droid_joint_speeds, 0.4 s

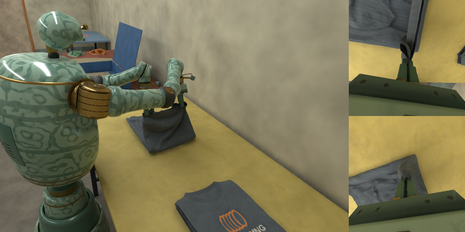R joints 82 10 -57 55 100 -139 110, 626 -173 197, 6 -22 -97, -42 -89 17, 4. L joints 72 -6 -61 82 116 -137 106, 426 -104 196, -8 -16 -98, -39 -90 18, 4. Torso joints 332. Base. Camera -324 -886 726, 70 56 -45, 64 -77 4

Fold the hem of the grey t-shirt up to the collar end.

[-0.01, -0.03, -0.03, -0.04, -0.07, 0.04, 0.02, 1.00, -0.06, 0.12, 0.04, 0.08, 0.00, 0.01, -0.11, 0.95, 0.000, 0.000, 0.000, 0.000]
